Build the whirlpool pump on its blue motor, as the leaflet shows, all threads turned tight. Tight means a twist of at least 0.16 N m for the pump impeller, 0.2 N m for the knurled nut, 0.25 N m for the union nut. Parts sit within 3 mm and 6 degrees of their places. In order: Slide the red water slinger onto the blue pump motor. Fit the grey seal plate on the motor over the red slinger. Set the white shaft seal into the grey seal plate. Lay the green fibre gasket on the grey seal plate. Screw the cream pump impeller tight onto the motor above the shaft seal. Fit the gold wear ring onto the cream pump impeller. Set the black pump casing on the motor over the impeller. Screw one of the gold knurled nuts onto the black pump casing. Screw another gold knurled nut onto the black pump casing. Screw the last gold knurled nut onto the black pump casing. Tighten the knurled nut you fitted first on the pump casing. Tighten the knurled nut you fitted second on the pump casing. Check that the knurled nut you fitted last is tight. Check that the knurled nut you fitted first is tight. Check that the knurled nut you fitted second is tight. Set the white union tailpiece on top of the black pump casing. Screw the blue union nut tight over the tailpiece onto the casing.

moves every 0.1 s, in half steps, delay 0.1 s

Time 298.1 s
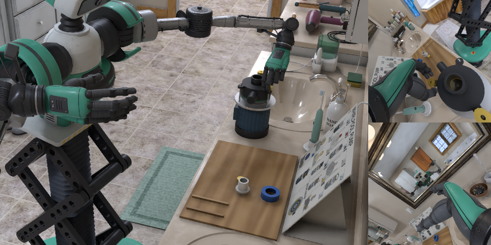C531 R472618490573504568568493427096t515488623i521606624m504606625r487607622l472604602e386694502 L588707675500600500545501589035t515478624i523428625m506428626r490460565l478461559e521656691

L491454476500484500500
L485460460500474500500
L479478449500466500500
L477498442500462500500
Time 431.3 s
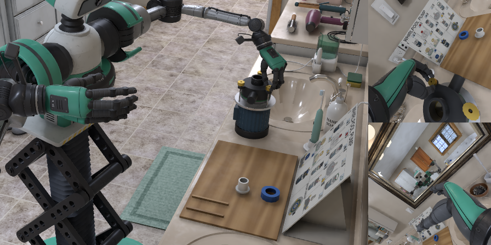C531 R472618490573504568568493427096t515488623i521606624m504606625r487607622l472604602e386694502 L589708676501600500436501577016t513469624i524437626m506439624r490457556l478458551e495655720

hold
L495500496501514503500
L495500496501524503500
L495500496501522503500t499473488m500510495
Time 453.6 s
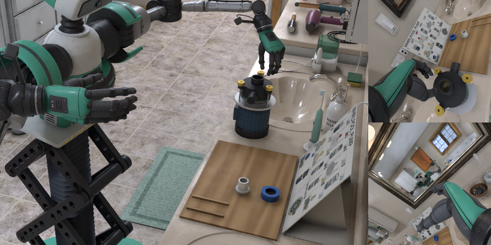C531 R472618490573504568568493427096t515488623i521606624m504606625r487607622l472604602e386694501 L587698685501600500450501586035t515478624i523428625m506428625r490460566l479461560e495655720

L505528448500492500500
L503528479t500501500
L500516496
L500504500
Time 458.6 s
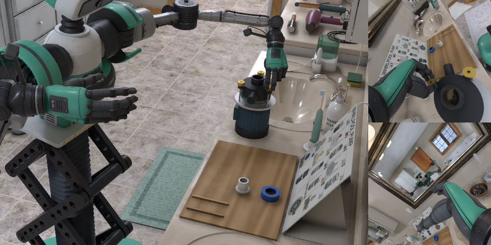C531 R472618490573504568568493427096t515488623i521606624m504606625r487607622l472604602e386694501 L588708675502600498503502600014t520467623i523438625m505438624r490457556l478459551e509657708

hold
Lt488474488i498513495m501514494
hold
Lt495487496i499506498m501508497
Lt501500500i500499500m500501500
Lt501501500i500498501m499500500
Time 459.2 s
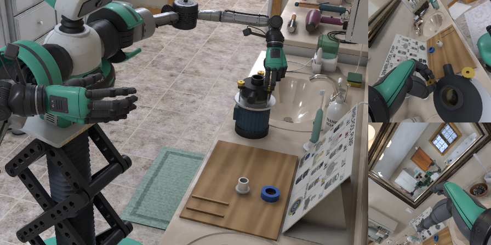C531 R472618490573504568568493427096t515488623i521606624m504606625r487607622l472604602e386694501 L588708675502600498503502600014t519467624i524440624m505437625r490457556l478459551e509657709

Lt499501499i500498500m499498499
Lt499501499i500498500m500498499
Lt499502500i500497500m500497500
Lt497508500i500493500m501493500r500502504l500500502
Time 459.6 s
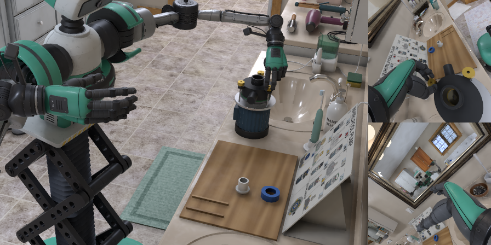C531 R472618490573504568568493427096t515488623i521606624m504606625r487607622l472604602e386694501 L588707675502600498504502600019t520469623i524436625m504435625r490457556l478459551e509657708

Lt496508501m501495500r500501504l500501503
Lr500502507l501502506
Lm501499501
L500500500t499501500r499500503l500500503
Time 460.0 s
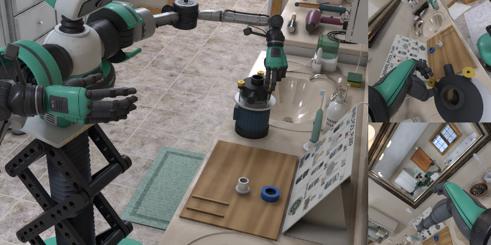C531 R472618490573504568568493427096t515488623i521606624m504606625r487607622l472604602e386694502 L588708675502600498504502600032t516477624i524430625m505429625r490459560l478460554e510657708

Lt499500500r500500502l500500502
Lr500500502l500500502
Li499499500
Lr500500502
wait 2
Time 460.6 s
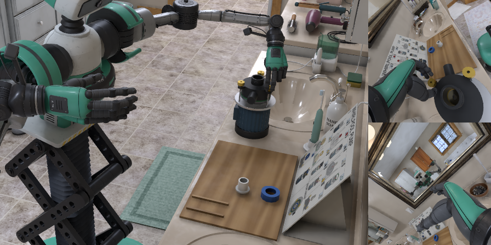C531 R472618490573504568568493427096t515488623i521606624m504606625r487607622l472604602e386694501 L588708675502600498504502600034t515478624i523429625m506428626r490459566l478460559e510657708

L500502500
hold
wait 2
L500482500t500506500i500495500m500495499
L499464497500498500500
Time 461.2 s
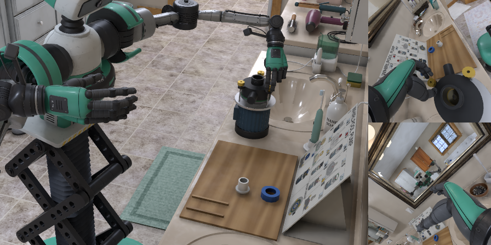C531 R472618490573504568568493427096t515488623i521606624m504606625r487607622l472604602e386694501 L588708675502600498504502600034t515478624i523428625m506428626r490459566l478460559e510657708

L496452483500490504500m500496500
L490454467499480508500
L485470454497470512500
L484488447497466512500
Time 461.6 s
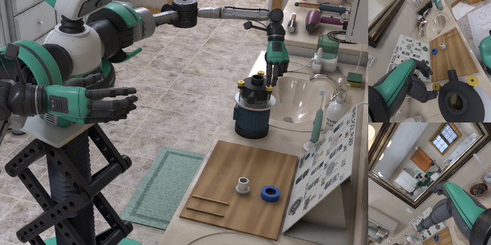C531 R472618490573504568568493427096t515488623i521606624m504606625r487607622l472604602e386694501 L587700672499600498497502600045t515483624i523424625m506424625r490459566l478460559e509655709

L483504444494464513500
L483512444493462512500
L484518447491462511500
L481522448487464510500
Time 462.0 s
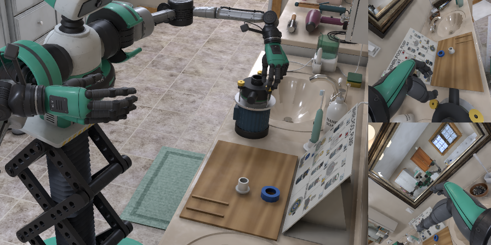C531 R472618490573504568568493427096t515488623i521606624m504606625r487607622l472604602e386694501 L583700661492599493472504596045t515484624i523424625m506424625r490459566l478460559e505655713

L481524450485464509500
L481526450486464507500
L483526449484464506500
L482528451484464506500
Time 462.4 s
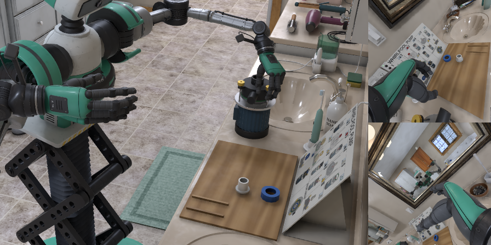C531 R472618490573504568568493427096t515488623i521606624m504606625r487607622l472604602e386694501 L579705649488597481445510583045t515484624i523424625m506424625r490459566l478460559e499656717

L482528451484464506500
L482530453484464506500
L482530451484464506500
L482528451484464506500
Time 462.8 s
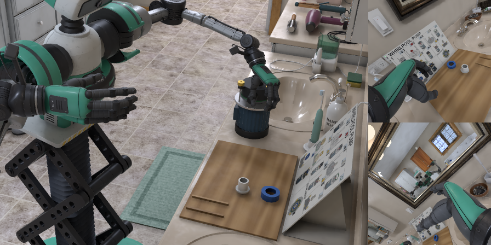C531 R472618490573504568568493427096t515488623i521606624m504606625r487607622l472604602e386694501 L577710639490594469428515568045t515484624i523424625m506424625r490459566l478460559e497656719

L481528450484464506500
L481528450484464506500
L482528453484464506500
L483524455485466504500
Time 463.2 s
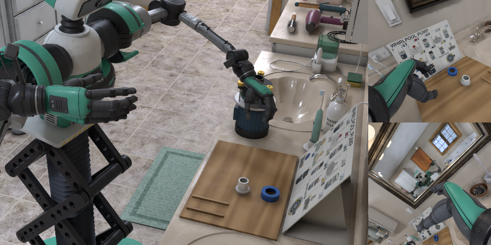C531 R472618490573504568568493427096t515488623i521606624m504606625r487607622l472604602e386694501 L573717627496589455411517543045t515484624i523424625m506424625r490459566l478460559e497657719

L483524455487468505500
L483524455487468505500
L483526453484466506500
L484526452484464506500e534514471
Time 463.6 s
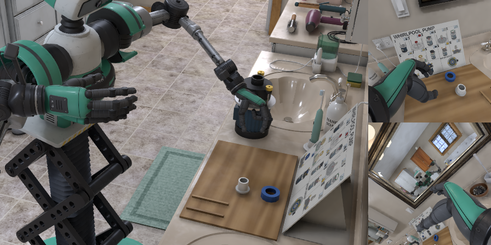C531 R472618490573504568568493427096t515488623i521606624m504606625r487607622l472604602e386694501 L570721619502585448404517523045t515484624i523424625m506424625r490459566l478460559e500659717

L483526449484462506500
L483524449483462504500
L481530450482462505500
L481526448484464506500
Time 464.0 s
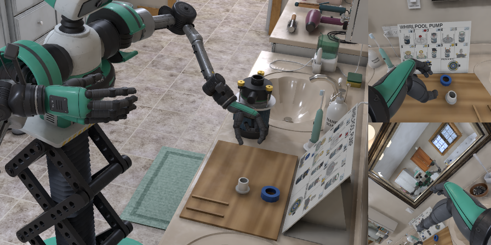C531 R472618490573504568568493427096t515488623i521606624m504606625r487607622l472604602e386694501 L566727609513579441401514497045t515484624i523424625m506424625r490459566l478460559e507662710

L479528447484464506500
L479528447484464506500
L481534448484464506500
L482544451486466507500e531546424
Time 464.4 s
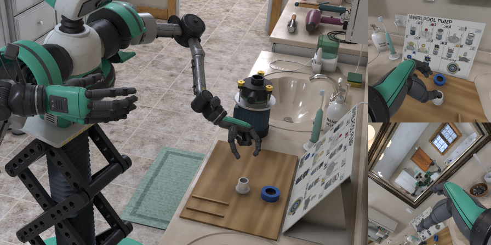C531 R472618490573504568568493427096t515488623i521606624m504606625r487607622l472604602e386694501 L563732598525573436405507470045t515484624i523424625m506424625r490459566l478460559e515670699

L486550461489474504500e523540434
L492548479495486502500e508536458
L496538494e497528481
L498518499500498500500
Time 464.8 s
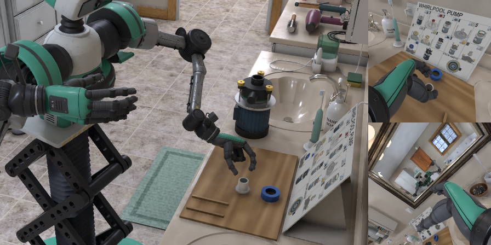C531 R472618489573504568568493427096t515488623i521606624m504606625r487607622l472604602e386694501 L561742590535569436412501453045t515484624i523424625m506424625r490459566l478460559e519679687

hold
L500500500
hold
L502508501
L501520503501502503500e492516503
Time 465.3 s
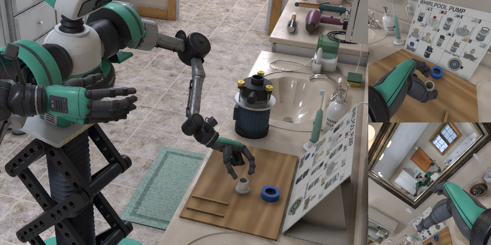C531 R472618490573504568568493427096t515488623i521606624m504606625r487607622l472604602e386694502 L560744590535569437412501452045t515484624i523424625m506424625r490459566l478460559e519681686

L502530505503502503500e489522504
L500532504
L502528501
L500524500
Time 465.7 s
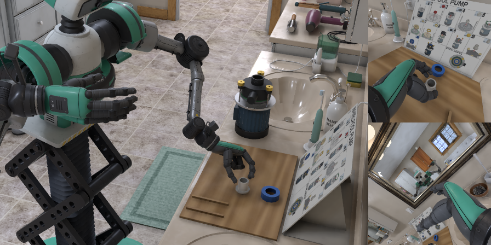C531 R472618490573504568568493427096t515488623i521606624m504606625r487607622l472604602e386694501 L561750590534570437412500453045t515484624i523424625m506424625r490459566l478460559e517685686

L500514500e494512499
hold
hold
hold
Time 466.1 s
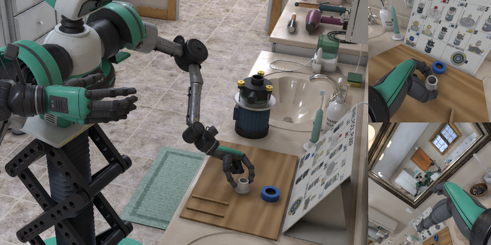C531 R472618490573504568568493427096t515488623i521606624m504606625r487607622l472604602e386694501 L561753590534570437412501453045t515484624i523424625m506424625r490459566l478460559e516687685

hold
Lt500495500i500504500m500505500
hold
Lt500495500i500504500m500505500
Lt500496500i500504500m500505500
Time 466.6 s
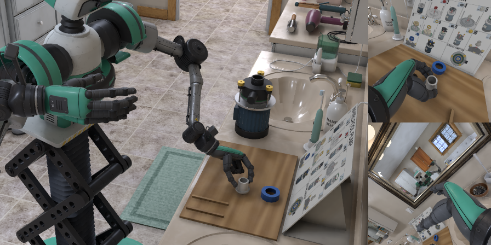C531 R472618490573504568568493427096t515488623i521606624m504606625r487607622l472604602e386694502 L561753590534570437412501453036t515479624i523427625m506428625r490459566l478460559e516687685

Lt500496500m500505500
Lt500496500i500504500m500505500
Lt500496500i500504500m500505500
Lt500501500m500500499
Lt500499500i500499500m500502499
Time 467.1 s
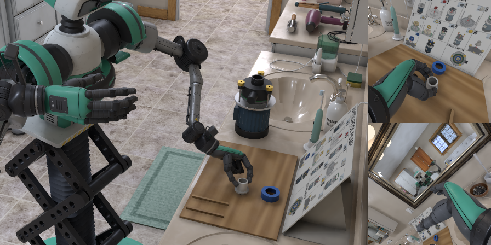C531 R472618490573504568568493427096t515488623i521606624m504606625r487607622l472604602e386694502 L561753590534570437412501453029t515476625i523432625m506433626r490459566l478460559e516687685

Lt500490498i500502499m500505498r500500499
Lt501481495i499506498m500509497r500500497l501500498
Lt502477493i499510498m500511496
L500494500r500500497l501500497
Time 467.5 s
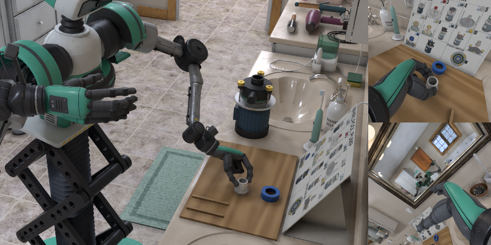C531 R472618490573504568568493427096t515488623i521606624m504606625r487607622l472604602e386694502 L561753590534570437412501453027t515475624i523432625m506433625r490459565l479460559e516687685

L500486500m500512496r500500497
L500470500t501481494i499510497r500500497l500500498
L499454502r500500497l500500498
L502446501
